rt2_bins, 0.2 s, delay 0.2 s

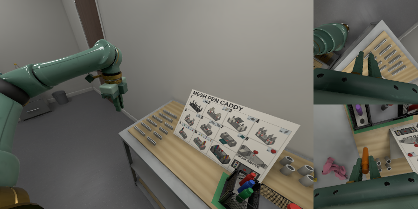R 441 -413 247, 2 -1 -100, 35 94 -1, 16. L 431 333 279, 0 0 -100, 98 18 0, 13. Base. Camera 150 35 546, 76 33 -56, 39 -92 0

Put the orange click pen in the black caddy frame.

0 105 139 121 128 129 128 254 128 128 128 128 128 128 225 128 128 128
